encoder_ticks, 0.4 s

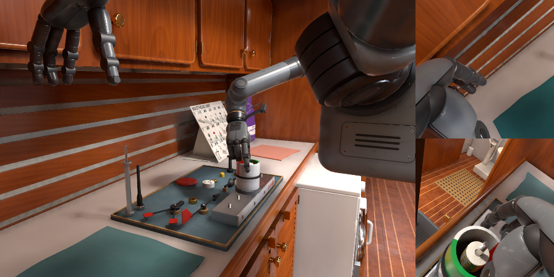R joints 74 87 -84 123 131 -62 -67, 392 -199 133, -17 -5 -98, -26 97 0, 55, tips 17 -2 124, 28 95 125, 6 44 74, -13 40 66. L joints 61 138 -39 141 114 -54 35, 429 334 397, 0 0 -100, -100 0 0, 96, tips 17 13 122, 29 -106 123, 6 -107 125, -18 -107 121. Torso joints 763. Base. Camera 47 630 390, 49 -85 -20, -87 -50 -1
2889,3041,1088,3448,3541,1345,1285,55,17,-2,124,28,95,125,6,44,74,-13,40,66,2745,3621,1601,3655,3343,1438,2447,96,17,13,122,29,-106,123,6,-107,125,-18,-107,121,763,0,0,2048

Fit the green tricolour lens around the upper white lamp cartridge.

2915,2999,1072,3419,3549,1282,1216,45,17,5,124,28,87,125,6,44,74,-13,40,66,2746,3622,1602,3656,3344,1438,2447,96,17,13,122,29,-106,123,6,-107,125,-18,-107,121,763,0,0,2048
